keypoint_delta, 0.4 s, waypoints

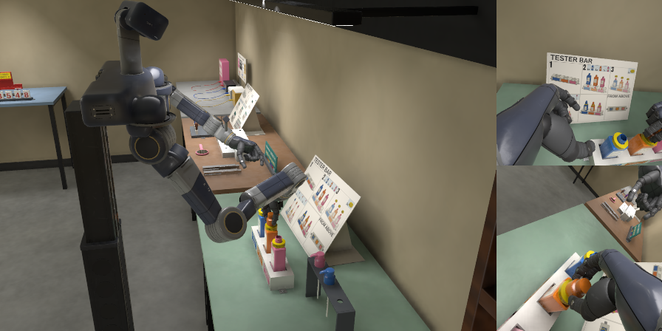R 75 776 1393, 0 100 -1, -42 0 91, 22, tips 15 28 124, 23 65 125, 5 65 124, -10 40 61, -21 40 55. L 14 669 1650, 26 67 -70, -94 0 -35, 37, tips 15 -11 124, 15 -83 125, 6 -43 74, -10 -41 66, -22 -39 59. Base. Camera 1797, 0 38 93, 100 1 0

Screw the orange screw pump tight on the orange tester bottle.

R500500501471501512526501488t503520494i498489497m501491496r500501496l500500497 L500500500t500500500i500499500m500500499r500500500l500500500 B500500500
